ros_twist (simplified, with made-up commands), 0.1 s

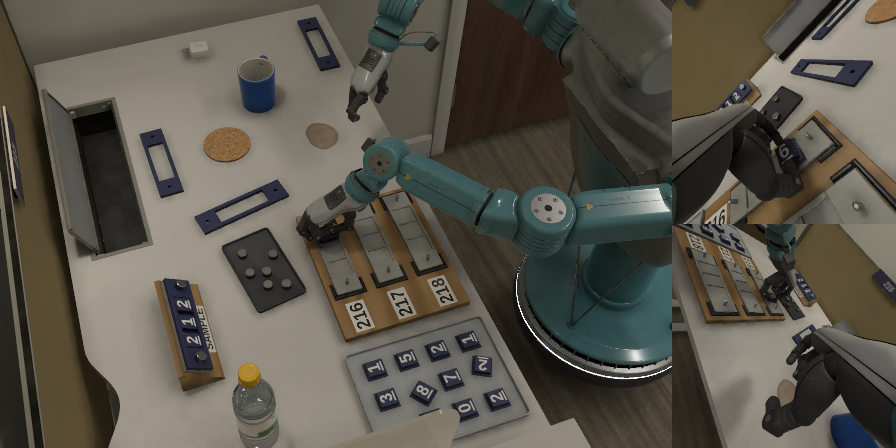R 597 -260 93, 0 0 -100, 87 50 0, 35, tips 15 12 111, 15 82 112, 6 44 74. L 764 -29 28, 0 0 -100, -100 1 0, 15, tips 17 -26 107, 17 -67 108, 6 -45 63. Base. Camera 1051 833 1228, -21 -58 -79, -94 33 0

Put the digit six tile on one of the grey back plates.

right_twist: {linear: {x: 0.000, y: 0.000, z: 0.000}, angular: {x: 0.00, y: 0.00, z: 0.00}}
right_gripper: {position: 0.035}
right_thumb: {thumb_x: 0.000, thumb_y: 0.000, thumb_z: 0.000}
right_index: {index_x: 0.000, index_y: 0.000, index_z: 0.000}
right_middle: {middle_x: 0.000, middle_y: 0.000, middle_z: 0.000}
left_twist: {linear: {x: -0.003, y: 0.005, z: -0.022}, angular: {x: 0.00, y: 0.00, z: -0.04}}
left_gripper: {position: 0.000}
left_thumb: {thumb_x: 0.000, thumb_y: 0.000, thumb_z: 0.000}
left_index: {index_x: 0.000, index_y: 0.000, index_z: 0.000}
left_middle: {middle_x: 0.000, middle_y: 0.000, middle_z: 0.000}
cmd_vel: {linear: {x: 0.000, y: 0.000}, angular: {z: 0.00}}
